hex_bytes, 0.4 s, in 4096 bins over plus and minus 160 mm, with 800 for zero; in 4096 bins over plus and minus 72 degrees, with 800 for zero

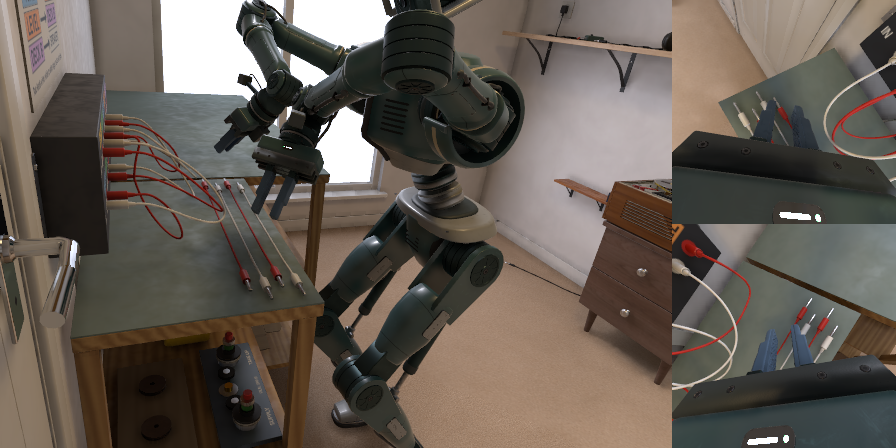R -225 316 1081, -65 73 22, 40 8 91, 20. L -82 317 743, -28 73 -63, -94 -7 34, 23. Base. Camera 448, 4 41 91, 99 -11 0

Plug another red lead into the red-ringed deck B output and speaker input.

84F9BDB1762183D96ED066A383A9BC9D383C69FC96800800800
